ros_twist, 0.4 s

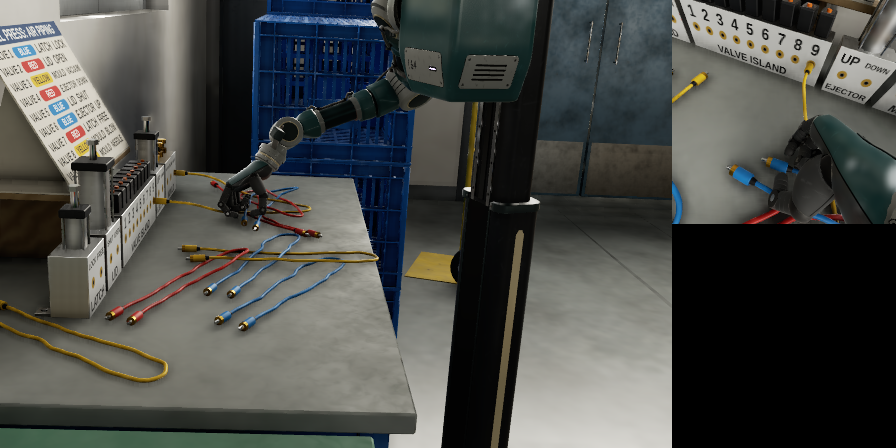R 312 -373 9, 4 43 -90, 95 -30 -10, 13, tips 17 28 106, 17 67 108, 7 44 74, -9 40 66, -21 39 60. Base. Camera 759 1225 492, -37 -89 -28, -93 37 5

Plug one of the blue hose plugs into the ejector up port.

twist: {linear: {x: 0.001, y: 0.006, z: -0.024}, angular: {x: 0.00, y: 0.01, z: 0.00}}
gripper: {position: 0.012}
thumb: {thumb_x: 0.000, thumb_y: 0.000, thumb_z: 0.000}
index: {index_x: 0.000, index_y: 0.000, index_z: 0.000}
middle: {middle_x: 0.000, middle_y: 0.000, middle_z: 0.000}
ring: {ring_x: -0.002, ring_y: 0.000, ring_z: 0.003}
little: {little_x: 0.000, little_y: 0.000, little_z: 0.000}
cmd_vel: {linear: {x: 0.000, y: 0.000}, angular: {z: 0.000}}
